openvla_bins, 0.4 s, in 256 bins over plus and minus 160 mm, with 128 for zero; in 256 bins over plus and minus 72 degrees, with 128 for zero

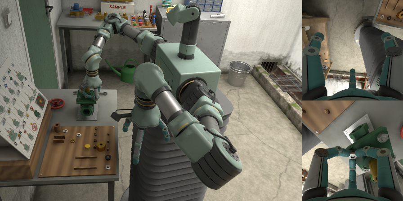R -314 -12 1458, -9 82 57, -53 -52 67, 15, tips 0 -15 132, 13 8 132, -14 8 132. L -27 131 859, -9 82 57, -73 -44 52, 142, tips 0 82 147, 71 -41 147, -71 -41 147. Base. Camera 967, 9 -81 -57

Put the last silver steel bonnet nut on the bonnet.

128 128 128 129 127 128 38 128 126 128 130 129 128 127 129 128 128 128 128 128 128 128 255 128 128 128 128 128 128 128 128 128 128 128 128
